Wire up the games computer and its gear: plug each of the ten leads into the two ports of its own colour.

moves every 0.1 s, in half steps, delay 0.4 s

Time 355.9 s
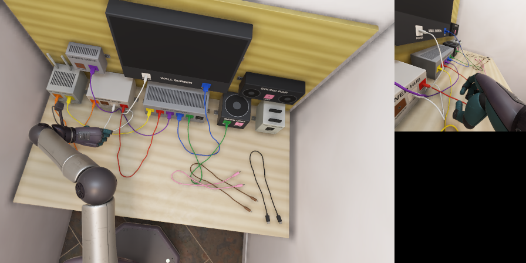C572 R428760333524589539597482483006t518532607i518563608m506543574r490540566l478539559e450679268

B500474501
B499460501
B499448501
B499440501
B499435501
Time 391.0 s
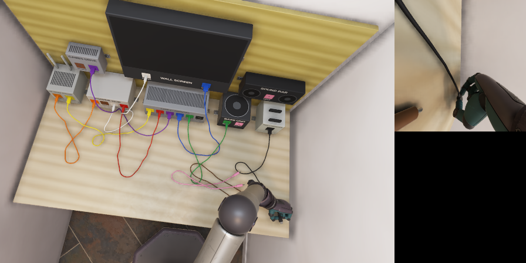C572 R618784248522568430595500531003t518534606i518560608m506545563r490541557l478541551e541671250

R445418547500452500500
R435440557500450500500
R428458565500448500500
R427468567502448500500
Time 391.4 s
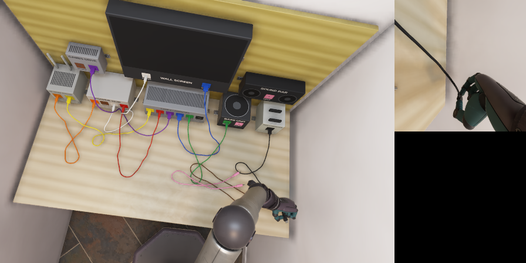C572 R617769249531568433591500542004t518533606i518560608m506546562r490543555l478542550e535658242

R425472568502448500500
R425474568502448500500
R425474568500448500500
R425474568500448500500
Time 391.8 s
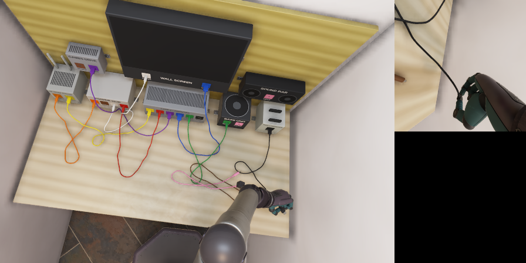C572 R608757258548568444576500565004t518533606i518560608m506546562r490543555l478542550e526648232

R427474567500450500500
R426474565502448500500
R428478563502448500500
R429480559502448500500
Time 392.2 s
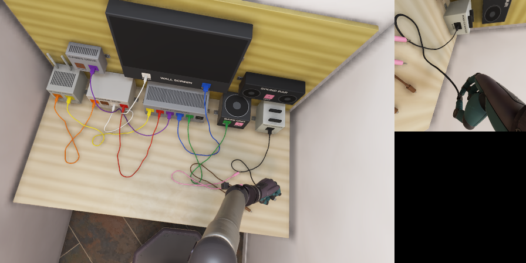C572 R597753270562568460554499584004t518533606i518560608m506546562r490543555l478542550e520643226

R430486554500448502500
R433490548500448502500
R436494543500450502500
R436496537500450500500t501509495i502490494m500499501r499500501
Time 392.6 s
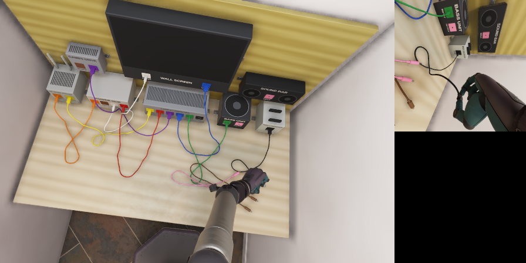C572 R585749282571568480528499596004t518533606i518560608m506546562r490543555l478542550e517640220

R436500533500450500500t501507497i502491496
R437504530502448500500
R437506530502448502500t500507497
R439508528502448502500t500509495i501490494
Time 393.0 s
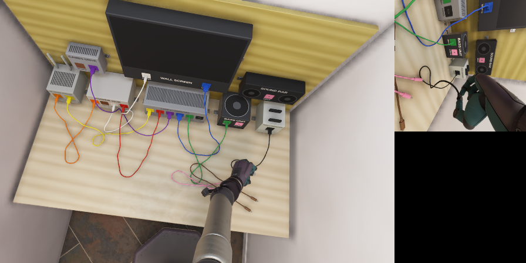C572 R574747291573568500500499600004t518533606i518560608m506546562r490543555l478542550e518638216

R439506528500448502500t501511494i502488493
R439506528500448502500t501513493i502487491
R439506530500448502500t501511495i502488493r500500499
R441508529500448500500t501513493i503487491
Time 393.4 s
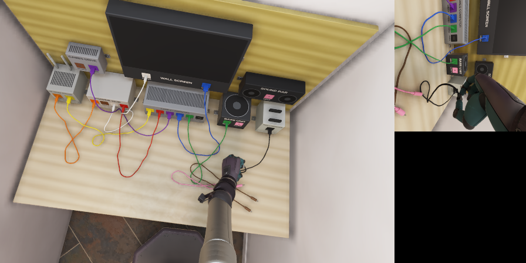C572 R564748297571568521473499596004t518533606i519560608m506545563r489543556l478542551e522638213

R441508529500448500500t501515492i503485490
R441508529500448500500t502517491i504484489
R441506529502448502500t502518490i503483488
R441508529502448502500t502518490i502482488e590536499
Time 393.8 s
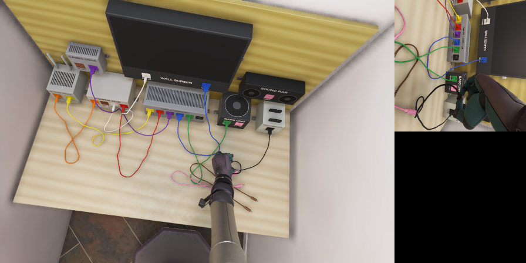C572 R554749303562568540447499585004t518533606i518560608m506545563r489543556l478542551e530639212

R441508529500448502500t502519490
R441508529500448502500
R441504531500448502500
R444504535502450502500e585560516
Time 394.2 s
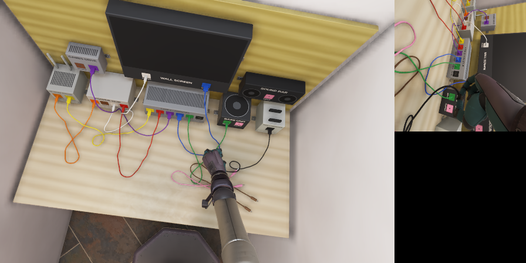C572 R544750309548568555425499566004t517533606i518560608m506545563r490543555l478542550e540642212

R447506538502450500500e545546535
R453512547502454500500
R460520558500460500500
R475526571500472500500t503517491i503483489
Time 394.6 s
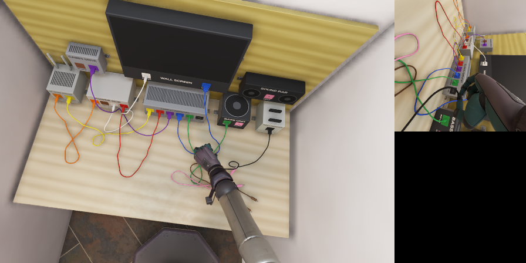C572 R533752314530569566410498543003t517533606i519560608m506545563r490543555l478542550e556649212

R491528580t502512494i502487492m500501499
R501528580t502508496i502490494
R507524570
R509518559
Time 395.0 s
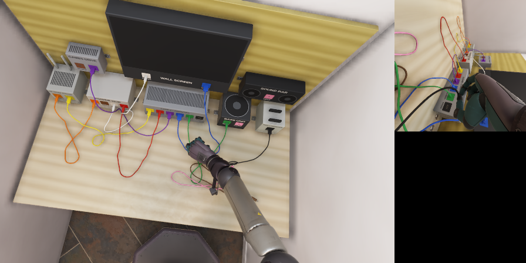C572 R525753322512568573402497519003t517533606i519560609m506545563r490543555l478542550e560656219

R511512551
R512510544500500500500e493526534
R511508541e494524530
R509506531e497520523
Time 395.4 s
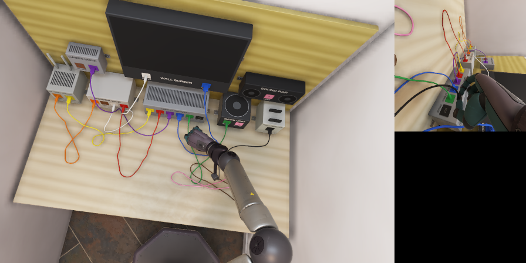C572 R524758335507568573401497512004t518533606i520559608m506546562r490543555l478542550e558663231

R506502519e497514515
hold
hold
hold
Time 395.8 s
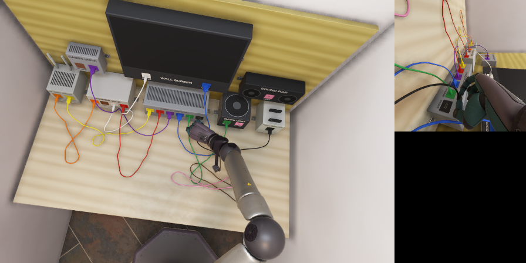C572 R526760343507568573401497512004t518533606i520559608m506546562r490543555l478542550e556667237

hold
hold
hold
hold
hold
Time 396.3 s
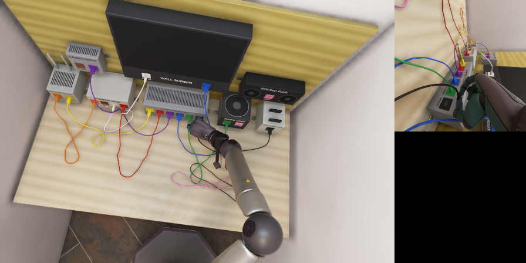C572 R526761346507568573401497512004t518533606i520559608m506546562r490543555l478542550e556668239

hold
R502498498
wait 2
R500512500
R500528500502500502500
R500550502503500503500
R503562503503500505500
R504558507503500505500
R503548512
R501530516
R502518520
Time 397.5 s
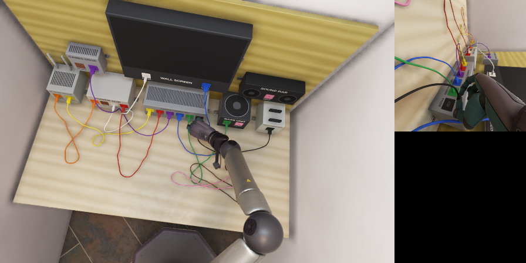C572 R526764346506568573401497512004t518533606i520559608m506546562r490543555l478542550e558671240

R503506522
R502502520
R501498514
hold
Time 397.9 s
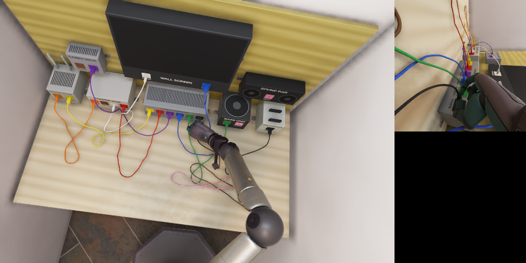C572 R527773348505567574401494512004t518533606i520559608m506546562r490543555l478542550e561679243

hold
hold
hold
hold
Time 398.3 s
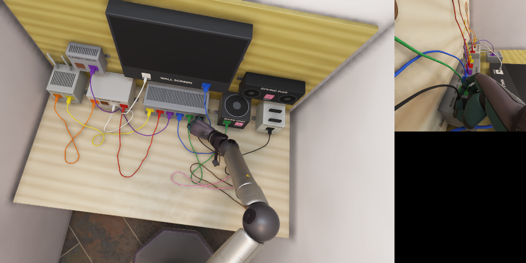C572 R527774351505567574401494512004t518533606i520559608m506546562r490543555l478542550e560681246

hold
R500498500502502502500e512510497
R500498500502504502500
R500498502503506503500
R499498504500506502500
R500498508500504502500
R500498510
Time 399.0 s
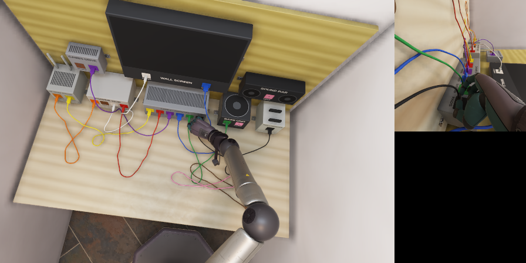C572 R527774352505567574401494512004t518533606i520559608m506546562r490543555l478542550e560681246

R502498510
hold
Rt501511495i501489494m500499501
Rt501513494i501487493
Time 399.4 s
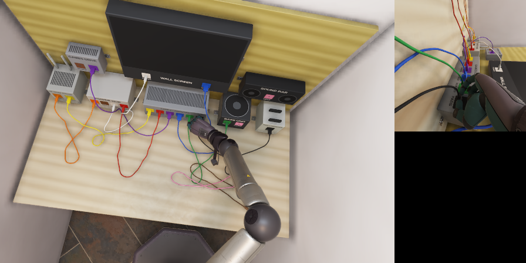C572 R527774353506566575401492515004t518533606i520559608m506546562r490543555l478542550e561682245

Rt501515493i501486492
Rt501516491i501484490
Rt502518490i502482489
R502498500t502519489i502482488
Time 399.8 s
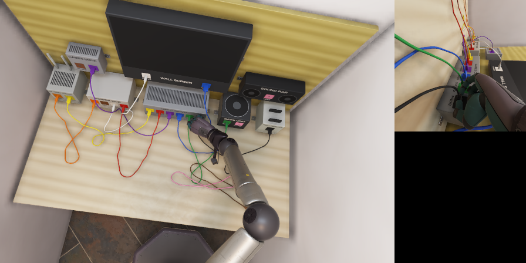C572 R527774354506566575401492515004t518533606i520559608m506545562r490543555l478542550e561683246

R502498502
R503498505
R506498509502498500500
R506498511
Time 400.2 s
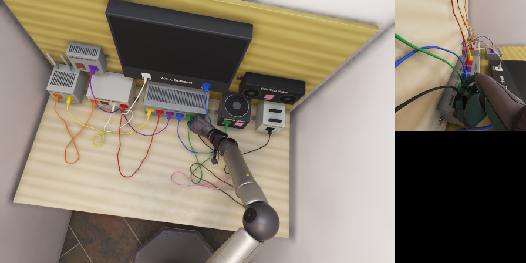C572 R527774354506566575401492515003t518533606i520560608m506545563r490543555l478542550e561683246

R507498513502498500500
R506498511502498500500
R507498513
hold
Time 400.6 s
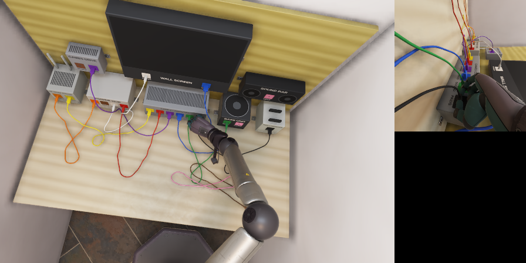C572 R527774354505566575401492514003t517533606i519560608m506545563r490543555l478542550e560683246

hold
R506498511500500500500
hold
hold
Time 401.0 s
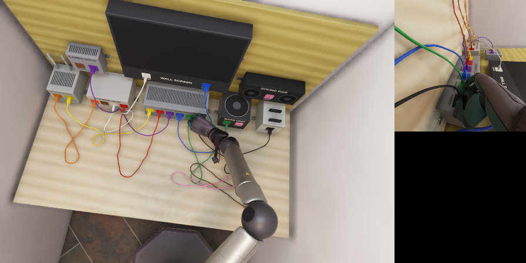C572 R528774355504566575401492512004t518533606i519560608m506545563r490543555l478542550e560684247

hold
hold
Re482496510
Re463486518
Re444478525
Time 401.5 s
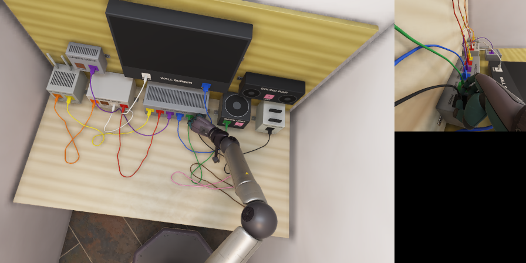C572 R528774355504566575401492512004t518533606i519560608m506545563r490543555l478542550e560684247

Re433478529
Re429480530
Re425484531
Re423488531
Re421494530
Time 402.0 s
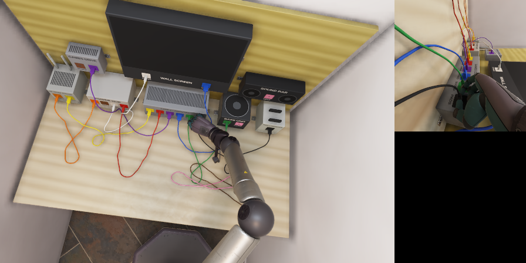C572 R528774355504566575401492512004t518533606i519560608m506545563r490543555l478542550e556682249

Re421498530
Rt502519490i503481489e420504528
R506498509t501516492i502483491m500500501r500499501l500499501e433504523
R503498505t500508497i501492496m500499505r500499502e456504514
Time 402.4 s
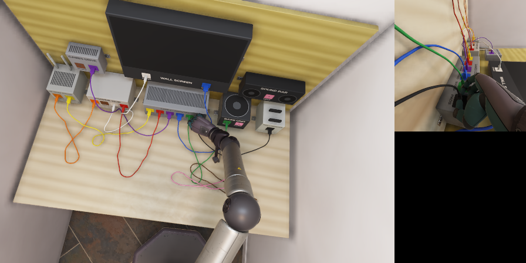C572 R528774355504566575401492512004t518533606i519560608m506545563r490543555l478542550e545678253

R503498503t499499500i499501499m500500506r501497506l501498505
R502500502t499496501i498505500m500498508r500498509l501498507
R500498500t499495501i498505500m500500507
Ri498505501r500500504l500499504
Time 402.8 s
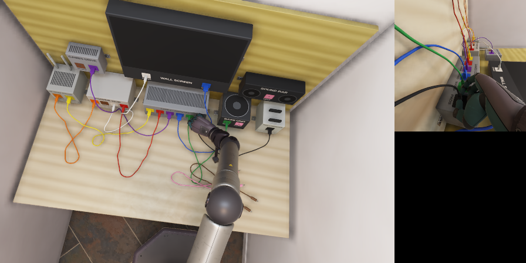C572 R528774355504566575401492512004t519533606i520560608m506545563r490543556l478542551e533677257

Ri499501500r500500502
hold
R499498496t500501500l501500501
R499498496
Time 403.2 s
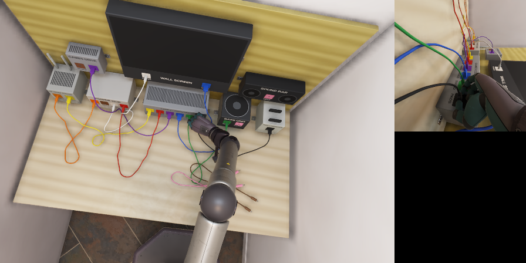C572 R528774356504566575401492513008t518530606i518564607m506543572r490540564l478539557e530678258

R498490490
R499478484
R497468470500504500500
R496466452498506500500
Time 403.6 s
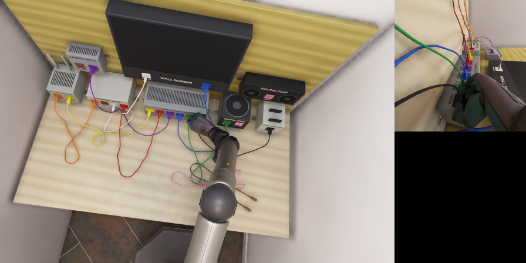C572 R528774355504566575401492512010t517529606i517565608m506544574r490540566l479539559e530677258

R492466426496512501500
R488468400494518501500
R487468384490528502500
R488470380488536503500
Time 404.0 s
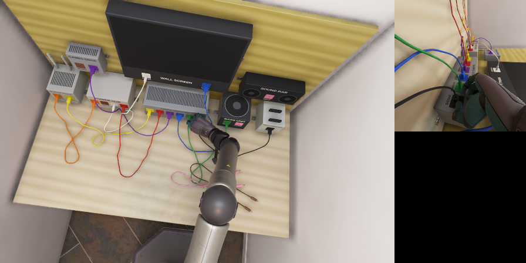C572 R527771353505566575401492513010t517530606i517565608m506544574r490540566l479539560e530674256

R493476395486542503500
R501486420485546505500
R509492447483548506500
R511498467483550508500
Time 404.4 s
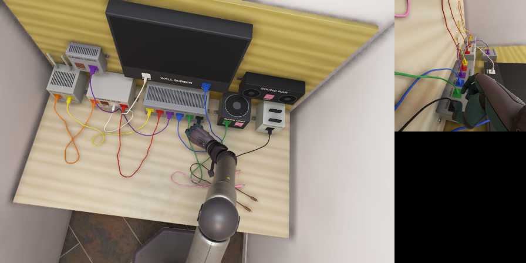C572 R526766337512568572403492524010t517530606i517565608m506544574r490540566l479539560e527663248

R515498476485550507500
R514500480486550509500
R517500482488548509500
R517500484488548511500
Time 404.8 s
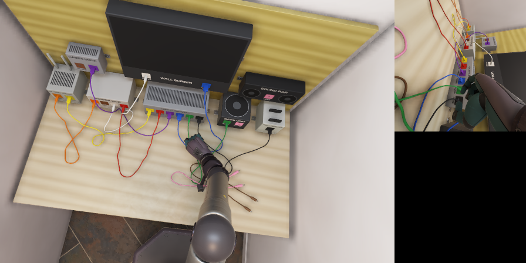C572 R526764325527574561413492548010t517530606i517565608m506544574r490540566l479539560e522652238

R517500484488548511500
R517498484490550512500
R517498484490550512500
R517500484493550514500
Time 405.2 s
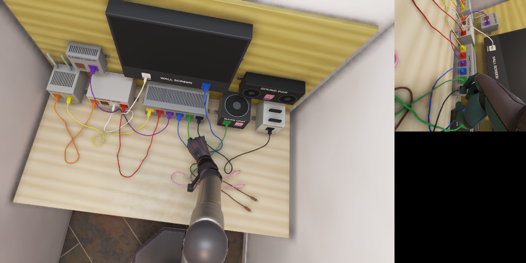C572 R529764321538580546429493571010t517530606i517565608m506544574r490540566l479539560e517649234

R519500484493550514500
R519500484493548514500
R521500483495548513500
R521500483495548515500
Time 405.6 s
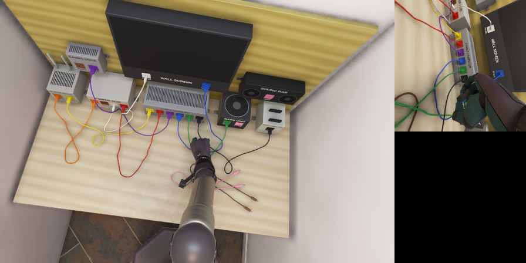C572 R532764318543585530452494587010t517530606i517565608m506544574r490540566l479539560e511648233

R521500483497550515500
R521500483498550517500
R521500483499550515500
R521500483500550516500
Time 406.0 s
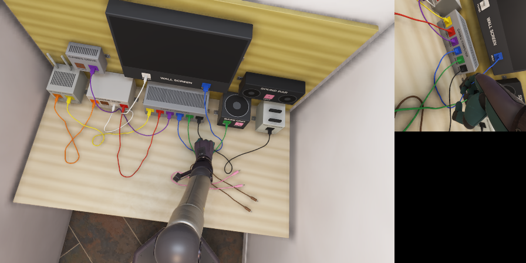C572 R535765315542589515477494597010t517530606i517565608m506544574r490540566l479539560e503648232

R521500483501548516500
R521498483503548516500
R522500481503548514500
R522500481503550514500
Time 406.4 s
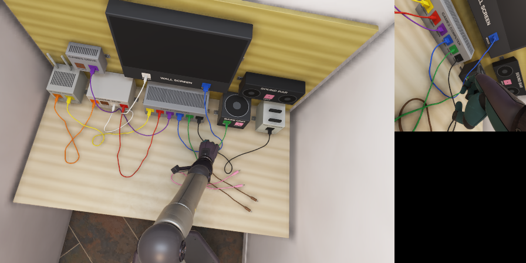C572 R538765312536593503505495600010t517530606i517565608m506544574r490540566l479539560e494650233

R522502479505550515500
R522500479507550515500
R522500479507548515500
R522500481509548512500
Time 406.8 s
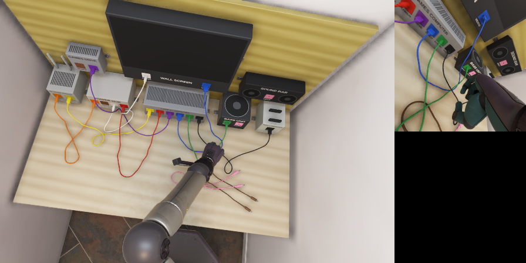C572 R541766309528596496532495595010t517530606i517565608m506544574r490540566l479539560e486653233

R522502481509548512500
R522502479511550512500
R522502479511550512500
R522500477512550510500
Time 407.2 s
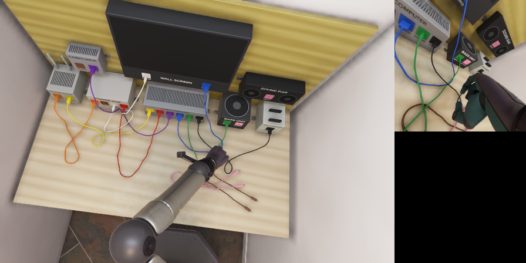C572 R544766306518598493557496582010t517530606i517565608m506544574r490540566l479539560e478658235

R522500477512548510500
R522500477512548510500
R522502477514548509500
R522502477514550507500
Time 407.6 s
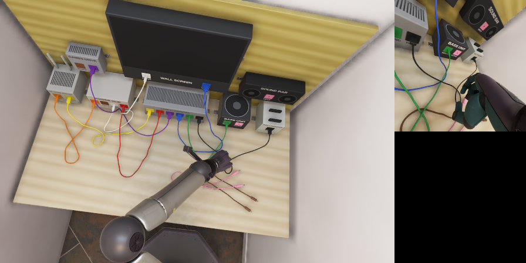C572 R547767303509599495577496563010t517530606i517565608m506544574r490540566l479539560e472663236

R520502477515550505500
R520502477515548505500
R520502477515548505500
R522502477515548503500
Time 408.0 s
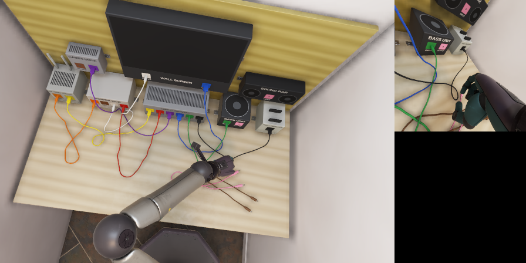C572 R550767300503600501592497540010t517530606i517565608m506544574r490540566l479539560e467669238

R520502477515550503500
R520502477516550500500
R518502478516550500500
R518502478516548499500
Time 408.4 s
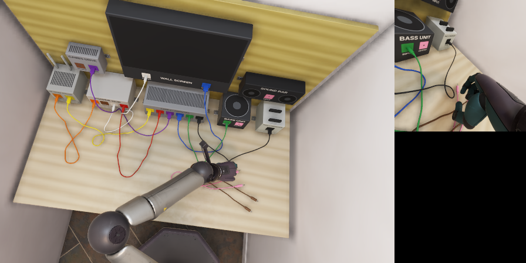C572 R553767297502600509599497514010t517530606i517565608m506544574r490540566l479539560e462676239

R518502478516548497500
R518504478516548497500
R518502478515548495500
R518504478515548495500
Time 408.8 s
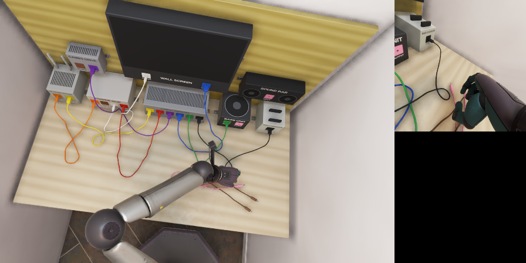C572 R555768294505599517599498486010t517530606i517565608m506544574r490540566l479539560e457684241

R518502478515550493500
R516504478513550493500
R516502478513550493500
R516502480512548491500
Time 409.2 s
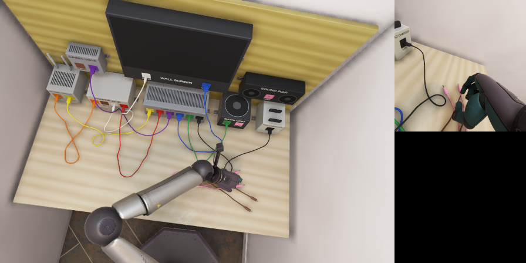C572 R558768291512597523592498460010t517530606i517565608m506544574r490540566l479539560e454692243

R516502480512548489500
R516504480512548489500
R516504480512550489500e511556520
R516506480510550488500i500499500e515552521
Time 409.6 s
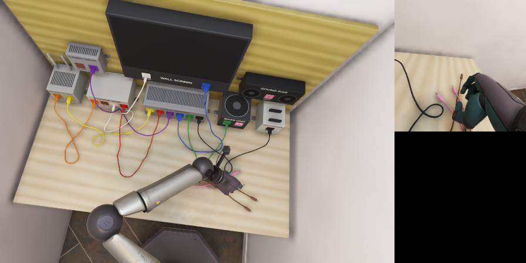C572 R561769288523594525577499436010t517530606i517565608m506544574r490540566l479539560e453701245

R517510482510550488500t500501499i500498499e517552521
R515518482507548486500t500507497i501493497m500500498r500500498l500501498
R513528485507546486500t500502499i500497499m500499500r500500499l500500499
R508540490505542487500t501507498i501494498m500500498r500500497l500501498
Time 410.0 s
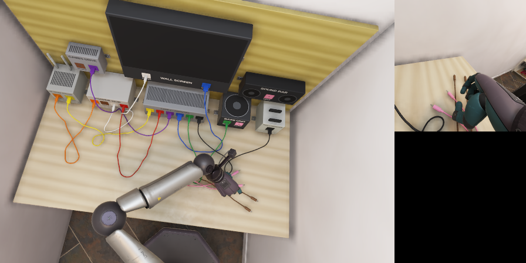C572 R564769285535591524557499418010t517530606i517565608m506544574r490540566l479539560e454709247

R507548492504534491500t500499501i500499501m500500501r500500501l500500501
R503548495503526493500t501504499i501496499m500500498r500500498l500500499
R502536498501518496500t499496502i499504502m500500502r500500502l500500501
Rl500500501
